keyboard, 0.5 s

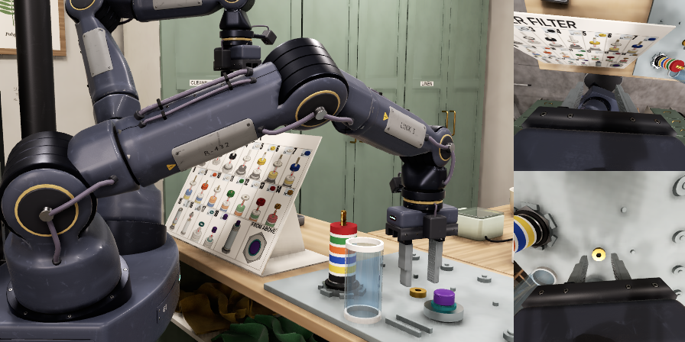R 276 319 934, 0 100 0, 94 0 33, 43. L -41 41 1191, 0 100 0, 57 0 -82, 59. Base. Camera 365, 0 15 99, 100 0 0

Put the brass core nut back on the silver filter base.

R> a1 f16 w1
